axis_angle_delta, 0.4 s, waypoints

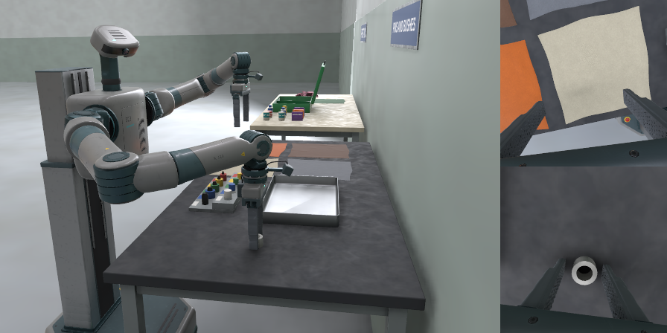R 616 -365 18, 0 0 -100, 0 -100 0, 60. L 422 434 191, 0 0 -100, -9 -100 0, 128. Base. Camera 799 -1440 534, -17 95 -28, 98 18 -1

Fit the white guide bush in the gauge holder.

right position: 0.0 0.0 0.0; rotation: -0.37 0.91 -0.17 0.1; gripper: 0.0
left position: 0.0 0.0 0.0
base: 0.0 0.0 0.0
